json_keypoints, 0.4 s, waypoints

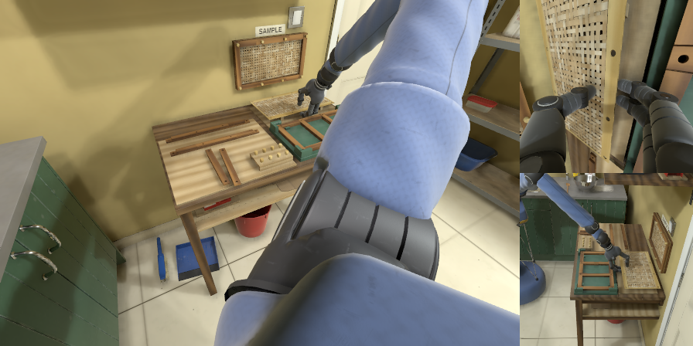R 390 -1142 49, 45 -33 -83, -67 49 -55, 34, tips 0 -29 177, 15 27 178, -15 28 178. Base. Head -63 42. Camera 90 -85 583, 34 -66 -67, -89 -45 0
{"arm": {"points": [336.3, -1102.9, 149.0, 408.1, -1155.2, 64.0, 372.0, -1128.6, 34.2], "thumb": [0.0, -28.7, 176.7], "index": [15.2, 27.3, 177.8], "middle": [-15.2, 27.7, 177.7]}, "base": [0.0, 0.0, 0.000], "head": [-1.098, 0.729]}

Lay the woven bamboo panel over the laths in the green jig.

{"arm": {"points": [340.3, -1105.5, 141.7, 416.7, -1161.0, 63.0, 382.6, -1135.8, 30.3], "thumb": [0.0, -28.3, 176.6], "index": [15.2, 26.8, 177.8], "middle": [-15.2, 27.7, 177.9]}}
